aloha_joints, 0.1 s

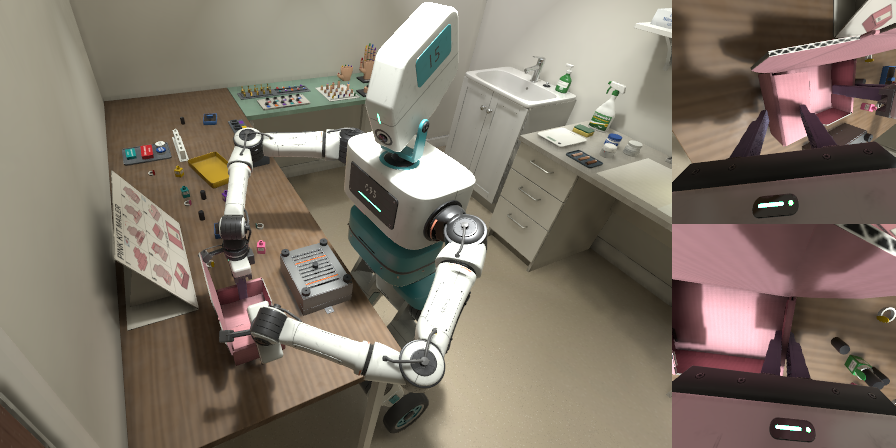R joints 90 32 -106 94 -91 74 -110, 474 -142 27, 0 0 -100, -12 -99 0, 9. L joints 67 34 -70 86 -87 76 -141, 499 62 70, -6 -49 -87, -10 -86 49, 58. Torso joints 308. Base. Camera 675 640 953, -43 -64 -64, -85 52 5
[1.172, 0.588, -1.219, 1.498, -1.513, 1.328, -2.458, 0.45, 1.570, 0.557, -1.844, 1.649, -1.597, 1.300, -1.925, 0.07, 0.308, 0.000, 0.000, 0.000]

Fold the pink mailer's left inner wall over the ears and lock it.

[1.247, 0.505, -1.300, 1.494, -1.616, 1.404, -2.334, 0.40, 1.570, 0.557, -1.844, 1.650, -1.597, 1.300, -1.924, 0.00, 0.308, 0.000, 0.000, 0.000]
